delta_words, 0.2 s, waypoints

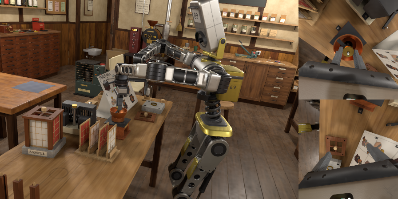R -31 471 1467, 0 100 0, -97 -1 -24, 110. L -110 498 1266, 0 100 0, -30 0 95, 33. Base. Camera 663, 4 33 94, 99 -11 0

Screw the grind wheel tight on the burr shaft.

R down 1 tipaway 0 L down 2 cw 30 close 33 B500500500
